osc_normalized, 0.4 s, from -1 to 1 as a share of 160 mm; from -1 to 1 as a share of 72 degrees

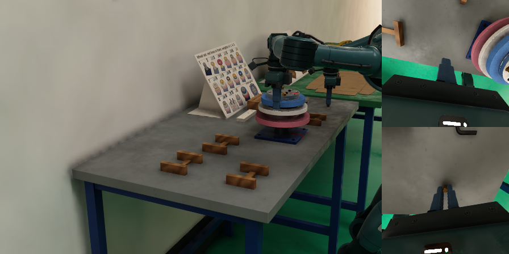R 380 -458 25, 1 0 -100, 24 -97 0, 11. L 403 191 171, 0 1 -100, 0 -100 -1, 0. Base. Camera -110 1698 620, 46 -83 -31, -88 -48 -3

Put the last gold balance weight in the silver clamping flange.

[0.007, 0.030, 0.131, 0.000, 0.001, 0.007, 1.00, 0.000, 0.000, 0.000, 0.000, 0.000, 0.000, 1.00, 0.000, 0.000, 0.000]
